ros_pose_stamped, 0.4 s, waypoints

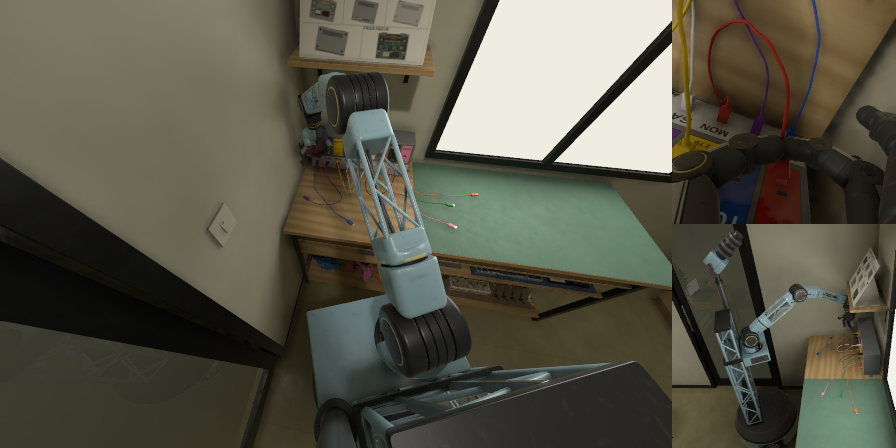R 937 83 903, 10 -7 -99, 6 100 -6, 0, tips 0 -12 158, 30 82 178, 0 7 161, -30 82 178. Base. Camera 11 189 1626, 56 -12 -82, -21 -98 0
pose: {position: {x: 0.9370, y: 0.0829, z: 0.9030}, orientation: {x: 0.028, y: 0.998, z: -0.034, w: 0.051}}
gripper: {position: 0.0000}
thumb: {thumb_x: 0.0000, thumb_y: -0.0119, thumb_z: 0.1577}
index: {index_x: 0.0303, index_y: 0.0824, index_z: 0.1779}
middle: {middle_x: 0.0000, middle_y: 0.0068, middle_z: 0.1606}
ring: {ring_x: -0.0303, ring_y: 0.0817, ring_z: 0.1781}
base: {forward: 0.0000, left: 0.0000, turn_left: 0.000}

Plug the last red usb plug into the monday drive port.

pose: {position: {x: 0.9421, y: 0.0844, z: 0.9025}, orientation: {x: 0.027, y: 0.998, z: -0.033, w: 0.054}}
thumb: {thumb_x: 0.0000, thumb_y: 0.0095, thumb_z: 0.1418}
index: {index_x: 0.0303, index_y: 0.0821, index_z: 0.1780}
middle: {middle_x: 0.0000, middle_y: -0.0274, middle_z: 0.1311}
ring: {ring_x: -0.0303, ring_y: 0.0814, ring_z: 0.1781}
base: {forward: 0.0002, left: 0.0000, turn_left: 0.000}
